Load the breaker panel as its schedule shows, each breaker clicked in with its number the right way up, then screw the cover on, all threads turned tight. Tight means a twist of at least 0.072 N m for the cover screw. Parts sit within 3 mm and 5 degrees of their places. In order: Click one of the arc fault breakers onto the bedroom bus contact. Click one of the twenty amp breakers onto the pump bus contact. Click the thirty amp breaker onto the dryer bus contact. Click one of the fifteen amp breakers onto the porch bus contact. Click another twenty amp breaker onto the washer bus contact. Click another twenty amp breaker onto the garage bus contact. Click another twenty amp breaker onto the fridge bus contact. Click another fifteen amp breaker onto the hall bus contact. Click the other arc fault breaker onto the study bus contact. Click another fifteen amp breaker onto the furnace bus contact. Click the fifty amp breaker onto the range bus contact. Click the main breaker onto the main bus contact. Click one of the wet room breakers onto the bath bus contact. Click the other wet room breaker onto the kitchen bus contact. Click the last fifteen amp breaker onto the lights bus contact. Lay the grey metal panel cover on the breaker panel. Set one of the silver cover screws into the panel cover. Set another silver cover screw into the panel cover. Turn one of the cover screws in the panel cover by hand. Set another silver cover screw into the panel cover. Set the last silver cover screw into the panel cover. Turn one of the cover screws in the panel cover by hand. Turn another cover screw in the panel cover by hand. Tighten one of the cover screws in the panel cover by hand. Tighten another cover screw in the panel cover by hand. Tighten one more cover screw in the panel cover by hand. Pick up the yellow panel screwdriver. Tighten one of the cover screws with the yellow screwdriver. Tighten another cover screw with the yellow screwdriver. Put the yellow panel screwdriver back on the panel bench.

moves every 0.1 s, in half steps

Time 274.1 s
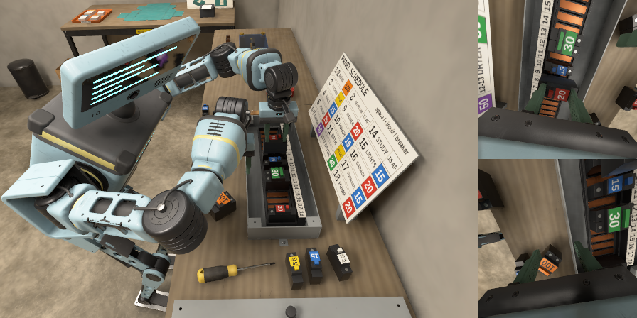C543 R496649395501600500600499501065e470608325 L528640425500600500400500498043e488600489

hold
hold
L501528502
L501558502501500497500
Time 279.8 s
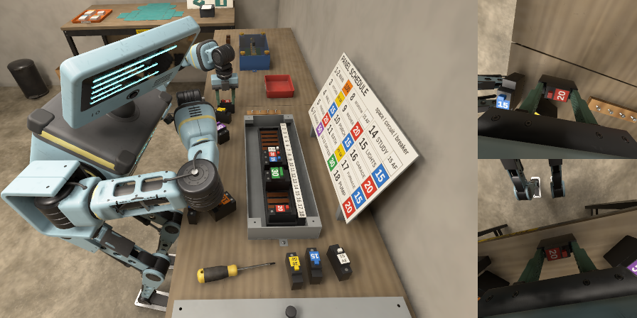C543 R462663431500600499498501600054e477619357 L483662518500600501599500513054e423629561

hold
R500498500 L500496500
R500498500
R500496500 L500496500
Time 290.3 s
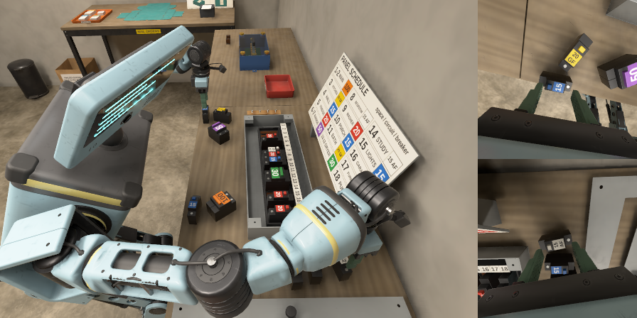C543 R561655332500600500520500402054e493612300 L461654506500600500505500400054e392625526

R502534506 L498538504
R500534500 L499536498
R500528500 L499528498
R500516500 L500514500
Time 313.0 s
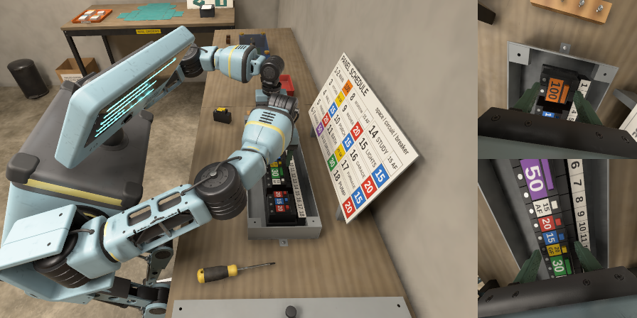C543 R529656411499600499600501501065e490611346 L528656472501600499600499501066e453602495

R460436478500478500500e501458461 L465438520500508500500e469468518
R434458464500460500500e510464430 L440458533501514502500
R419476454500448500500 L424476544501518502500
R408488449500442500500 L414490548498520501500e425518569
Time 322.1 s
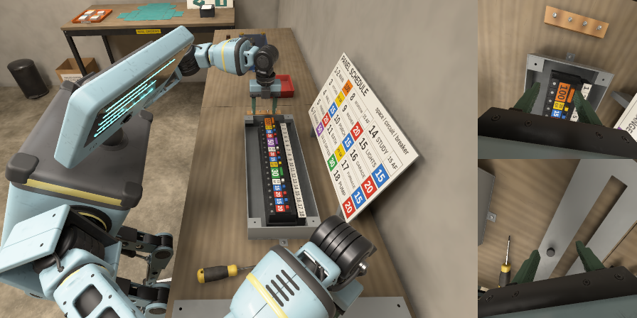C543 R539650300500600500562500421070e474611265 L522648477500600500600500501065e449603500

R515498374500538500500e472504468
R515500374497538499500
R516502376497538499500
R517508378500538500500
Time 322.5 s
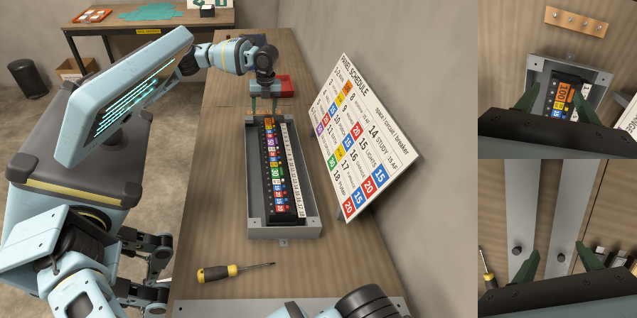C543 R542650277500600500541500409070e469613259 L522648477500600500600500501065e449603500

R515516382500538500500
R510534408499534498500
R507548441497526499500
R505536471498514501500e497504499
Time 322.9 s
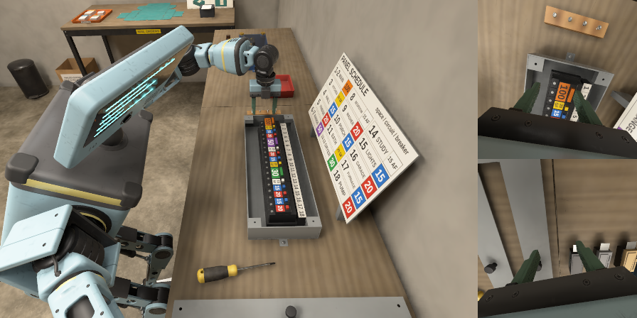C543 R544658256500600500515500401070e468616257 L522648477500600500600500501065e449603500

Re501498502
R501498502499500498500
R500500500
hold
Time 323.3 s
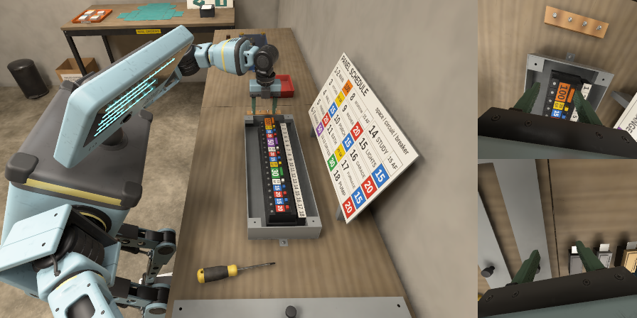C543 R544658256500600500515500401070e468616257 L522648477500600500600500501065e449603500

B500503499
B501508497
B502513495
B503519493
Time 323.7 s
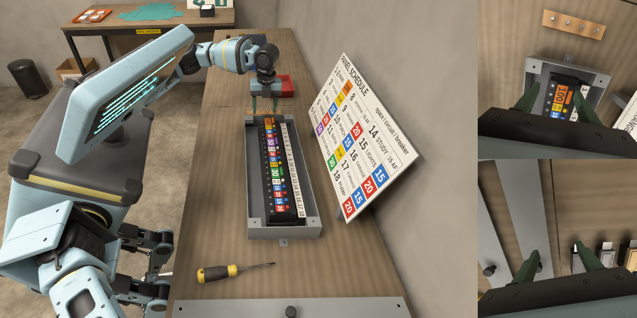C543 R543658257500600500514500401070e467616259 L523648478500600500600500501065e450603502

B503524491
B504527489
B504530488
B505533487
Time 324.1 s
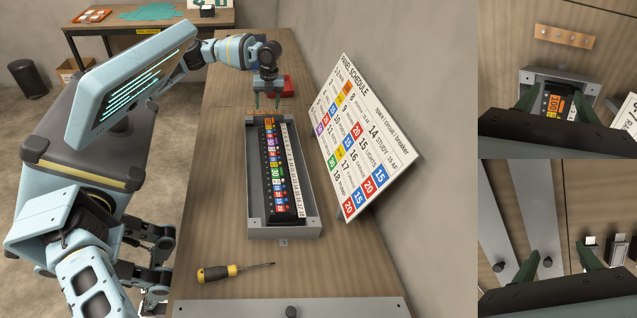C543 R539658264500600500511500401070e464616268 L526648485500600500600500498065e454603512

B505536486
B505537485
B505537485
B505536486
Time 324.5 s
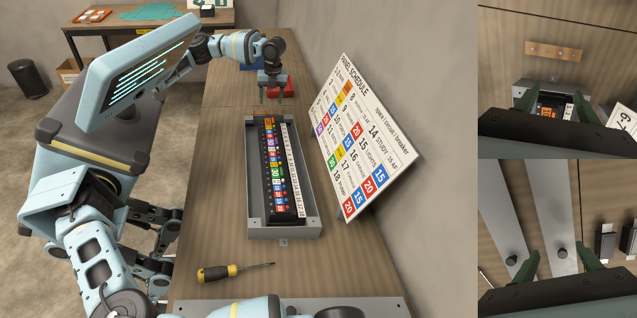C543 R534658273500600500507500400070e459616281 L530648495500600500600500493065e460603524

B505534487
B504532487
B504529488
B504525490
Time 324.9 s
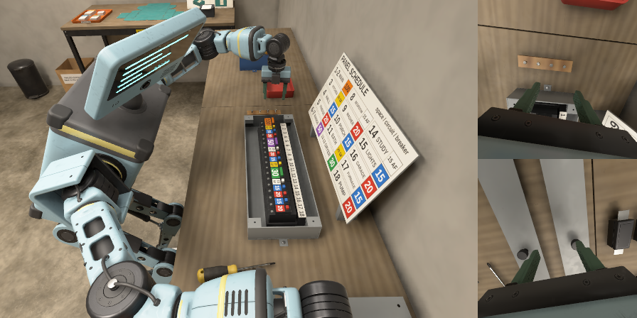C543 R529658283500600500503500400070e455616292 L535648504500600500599500489065e465603535

B503521492
B502516494
B501510496
B501505498
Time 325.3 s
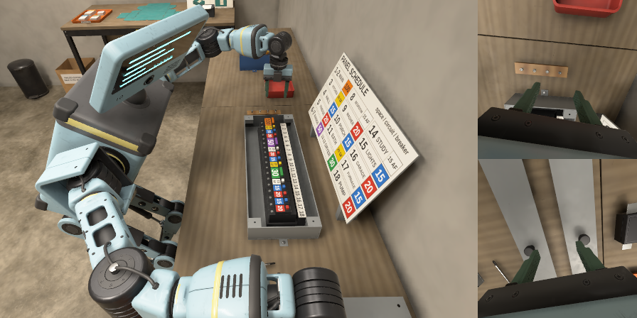C543 R528658287500600499501499400070e453616298 L537648508500600500599500487065e468603541

hold
hold
hold
hold
hold
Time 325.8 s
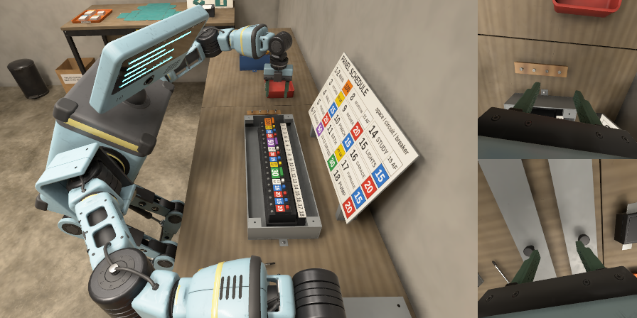C543 R528658286500600500501500400070e453616298 L537648508500600500599500487065e468603541

R496506505501500502500
R491512508
R492528505
R497540502
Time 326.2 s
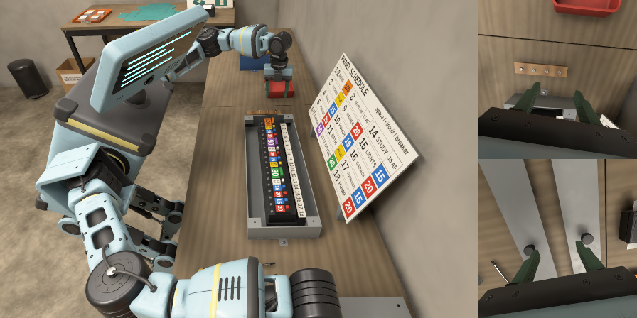C543 R527660287499600500501500400070e452617297 L537648508500600500599500487065e468603541

R500544500
R502538499
R502528499
R500518500
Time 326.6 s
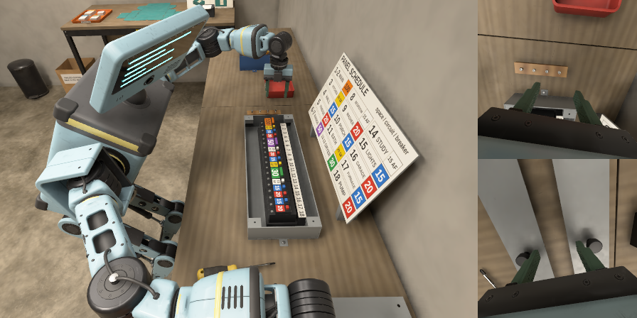C543 R527669287499600500501500400070e451621296 L537648508500600500599500487065e468603541

hold
R500502500
hold
hold
R500500500501500502526
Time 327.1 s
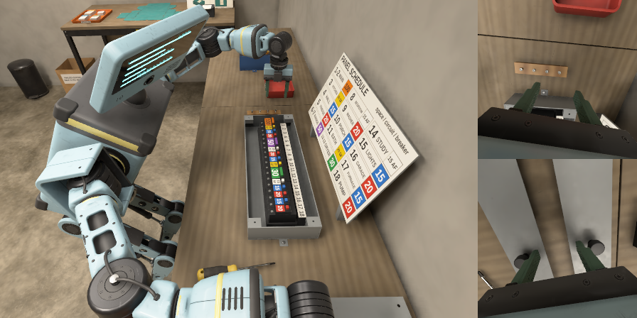C543 R527670287499600500501500400070e451621296 L537648508500600500599500487065e468603541

R500498500
hold
R500496500
hold
R500494500
hold
R500490500
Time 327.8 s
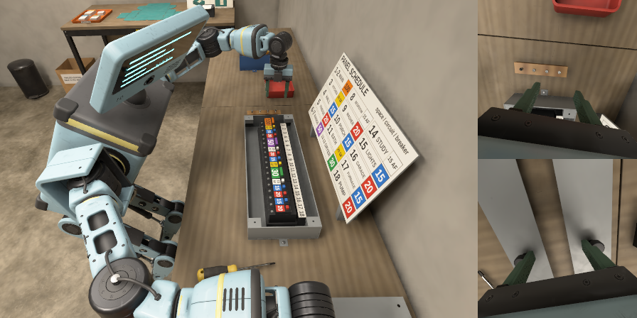C543 R527670287498600501501501400090e451621296 L537648508500600500599500487065e468603541

R501486502
R501480502
R499466503
R498452508499502498500
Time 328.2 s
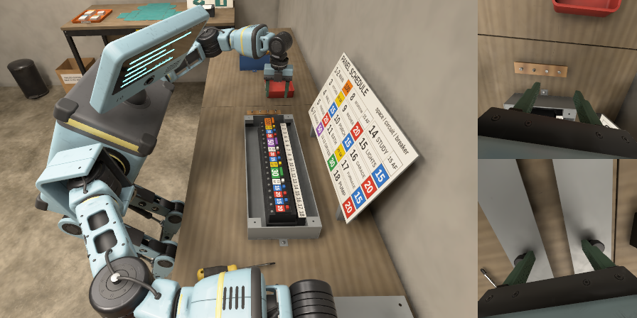C543 R527668287498600501501501400090e452620297 L537648508500600500599500487065e468603541

R499432524499508498500
R500420545500514500500e504466510
R502426570500520500500e505464511
R501442587500528500500
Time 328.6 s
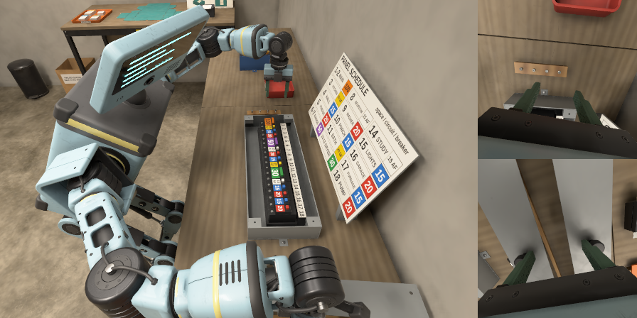C543 R527654296498600500490500400090e452614298 L537648508500600500599500487065e468603541

R501460599500532500500
R501472602502532499500
R500484604502532499500
R499490607500532500500e519484519
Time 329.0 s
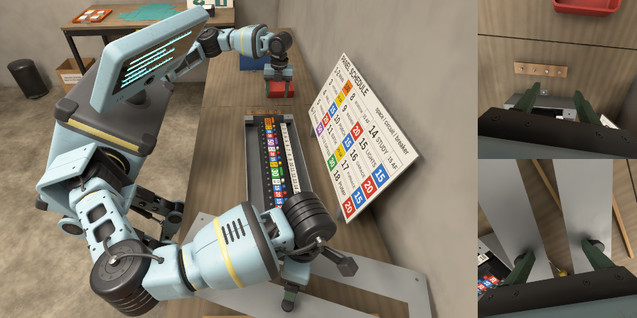C543 R527648314499600500468500405090e455612301 L537648508500600500599500487065e468603541

R499494607500532500500
R500494609502530499500
R499496607502530499500
R501496606501530502500
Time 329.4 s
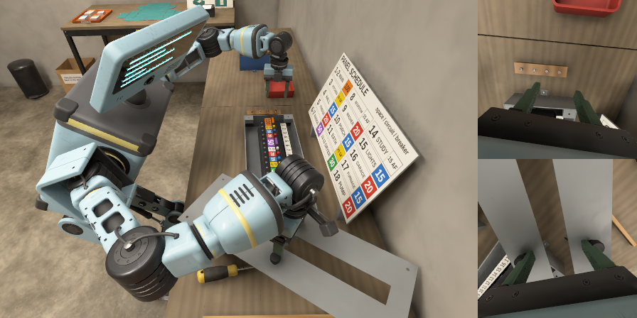C543 R527648337500600500444500417090e461609306 L537648508500600500599500487065e468603541

R501496606501532502500e536482541
R500496609502532499500e536478546
R499494607502530499500e535482547
R499494607500530500500e540486555
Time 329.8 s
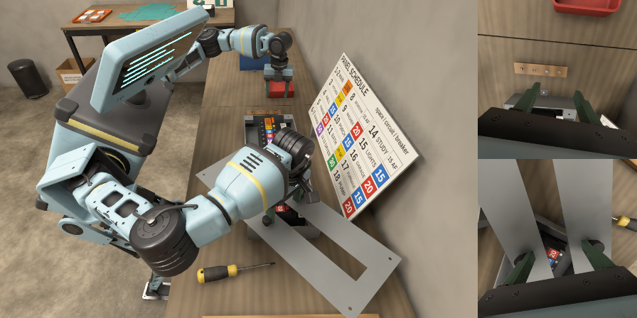C543 R528648362499600500423499437090e469606315 L537648508500600500599500487065e468603541

R501494606500532500500e539482561
R501496606500532500500e536482565
R500496604503530501500e535486566
R500494604502530499500e532488569
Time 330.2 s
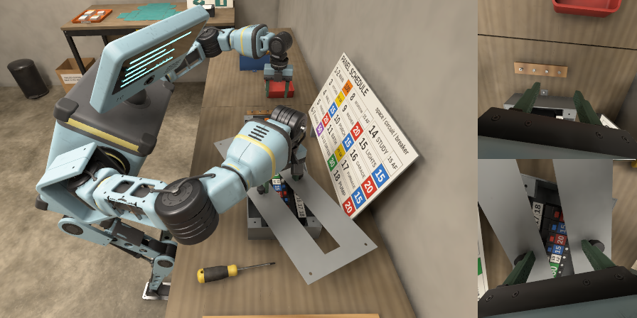C543 R528649385500600500409499459090e477603329 L537648508500600500599500487065e468603541

R500494604500532500500e529486576
R500496604500532500500e527484583
R501494602502530499500
R500496597500528500500
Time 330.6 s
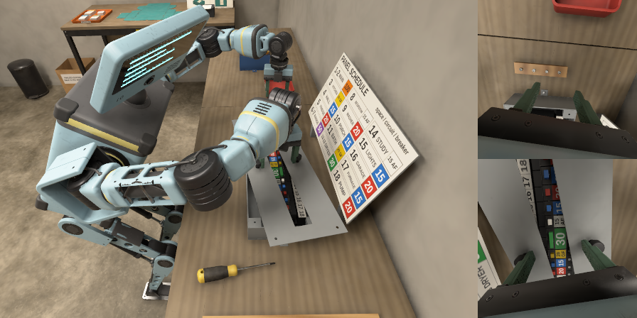C543 R529649404500600500402500481090e483600346 L537648508500600500599500487065e468603541

R499504581500524500500
R499514562500520500500
R500508531502510499500
R501498509502502499500
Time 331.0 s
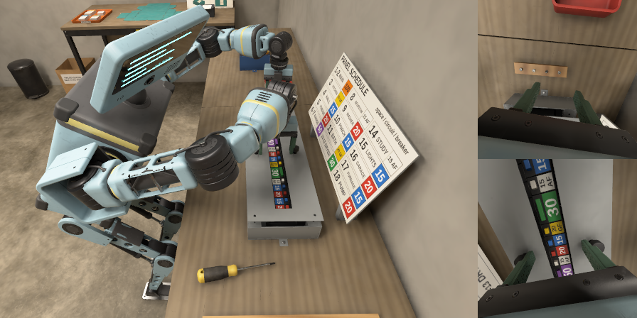C543 R529652421500600500400500500090e485602358 L537648508500600500599500487065e468603541

hold
hold
R497494499
hold
R497498499
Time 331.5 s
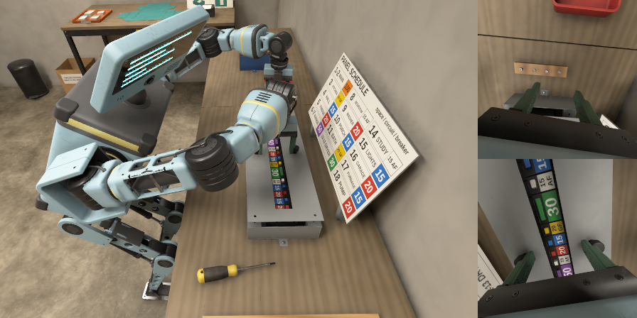C543 R529652421500600500400500499090e485602357 L537648508500600500599500487065e468603541

R497504499
R498510501
R498512501
R498512501
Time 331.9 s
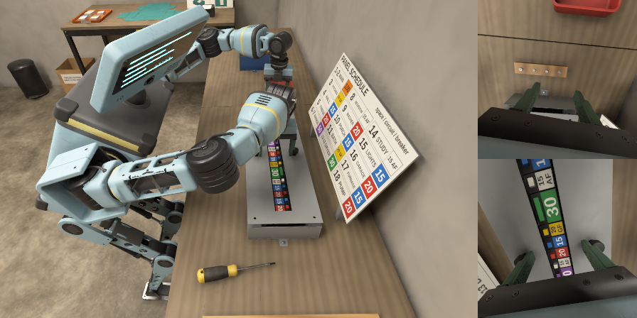C543 R529654421500600500400500499090e486603357 L537648508500600500599500487065e468603541

R498512501
R500512500
R499512498
R499508498e500498500
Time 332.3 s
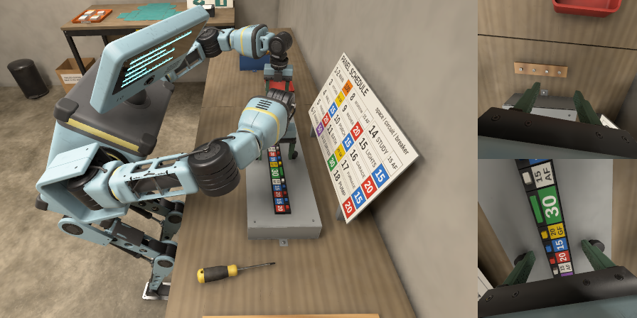C543 R529658421500600500400500499090e486605357 L537648508500600500599500487065e468603541

R498506501e498494501
R498506501
hold
hold
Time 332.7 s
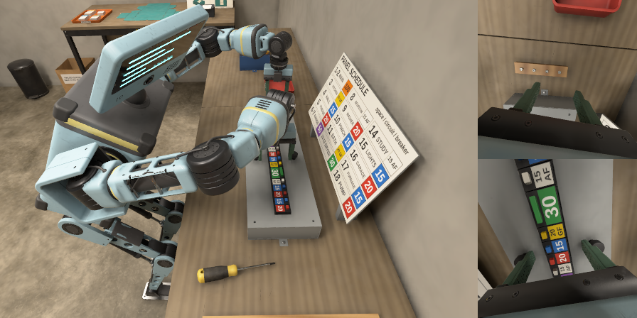C543 R529658421500600500400500499090e486604357 L537648508500600500599500487065e468603541

hold
R498498501
R498490501
hold
R497490502
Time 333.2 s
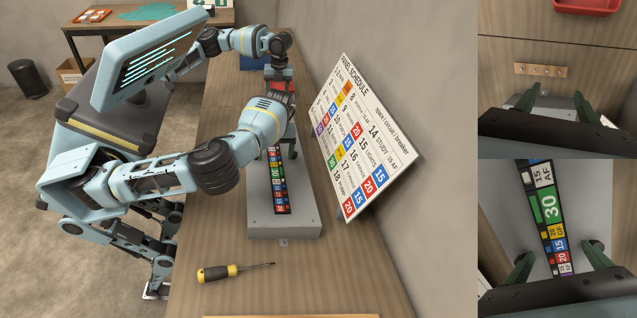C543 R529658421500600500400500499090e486604357 L537648508500600500599500487065e468603541

R497500502
R498508501
hold
hold
hold
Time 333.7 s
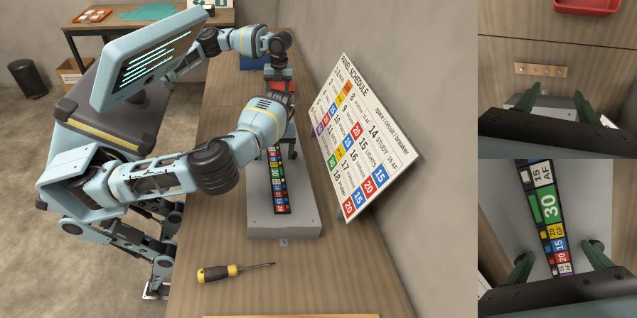C543 R529658421500600500400500499090e486604357 L537648508500600500599500487065e468603541

R497506499500498500490
R497506499500498500490
R498506501500498500490
R500506500500500500490
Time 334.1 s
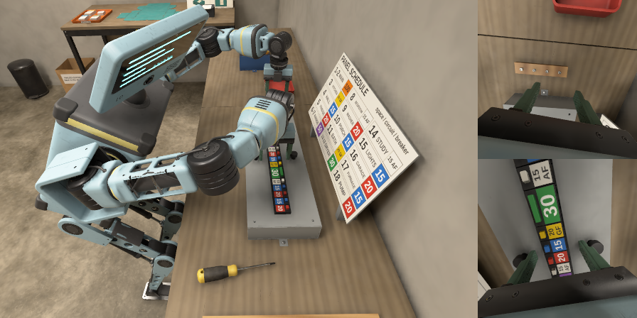C543 R528659421500600500400500498073e486604357 L537648508500600500599500487065e468603541

hold
hold
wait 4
R502488499
R502458499
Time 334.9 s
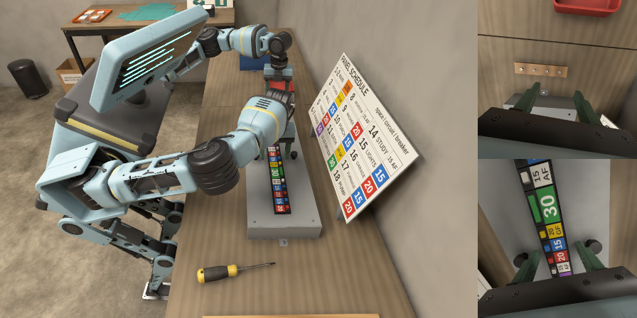C543 R528658421500600500400500499070e486604357 L537648508500600500599500487065e468603541

R487438517500486500500
R463442547500462500500
R442460573500440500500
R430484587500428500500e497484554
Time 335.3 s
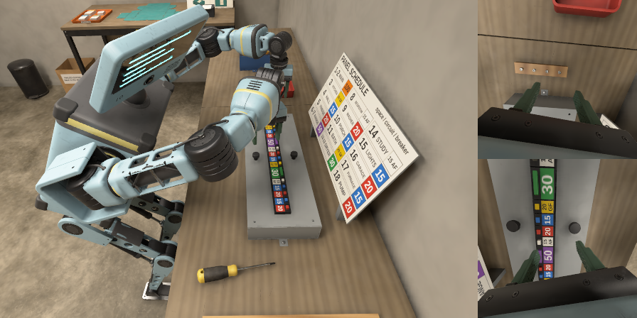C543 R521646430500600500404500474070e485599363 L537648508500600500599500487065e468603541

R426498592500422500500
R424502596500420500500
R424510593500422500500
R428522588500422500500
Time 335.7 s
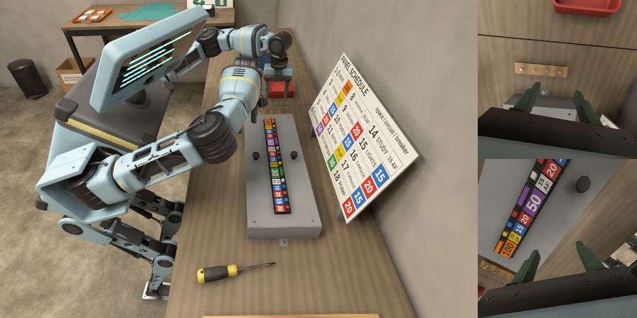C543 R503647452500600500439500420070e484599377 L537648508500600500599500487065e468603541

R440538574502428499500
R461554551502438499500e501526539
R479550527500458500500
R492526510500480500500
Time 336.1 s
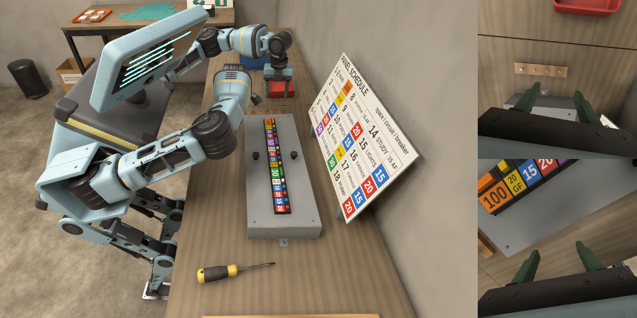C543 R496657462500600499475499403070e484604386 L537648508500600500599500487065e468603541

R498506501
hold
hold
hold
B501500501
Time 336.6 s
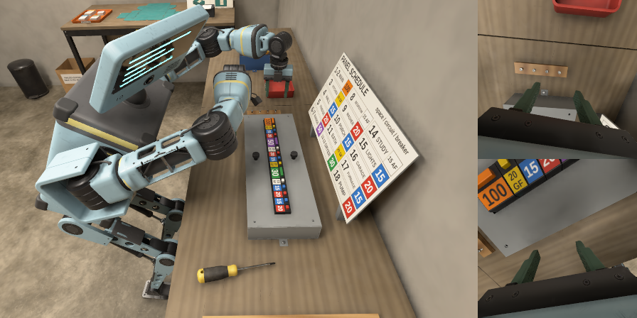C543 R496657462500600500476500403070e484605386 L537648508500600500599500487065e468603541

B506504506
B515512517
B526521529
B534528538
